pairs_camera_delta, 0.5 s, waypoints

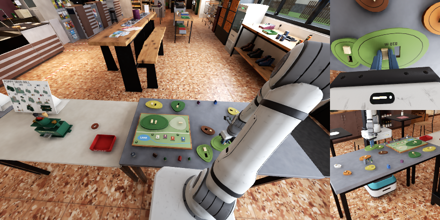R 388 207 720, 1 67 74, 98 -17 14, 15. Base. Camera 746, 0 -67 -74

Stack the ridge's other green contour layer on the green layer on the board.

position x=-118 y=-53 z=+43 rotation rx=-0.3 ry=-30.9 rz=-34.0 grip=-7 | base forward=+0 left=+0 turn_left=+0.0
